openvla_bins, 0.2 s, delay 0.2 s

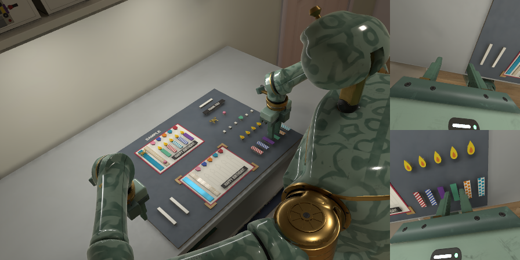R 275 8 1231, 8 73 67, 72 -51 47, 22. L -162 244 918, 9 73 67, 72 -51 47, 60. Base. Camera 893, -8 -73 -67

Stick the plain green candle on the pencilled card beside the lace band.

128 129 129 128 128 128 50 128 128 128 128 128 128 139 128 128 128
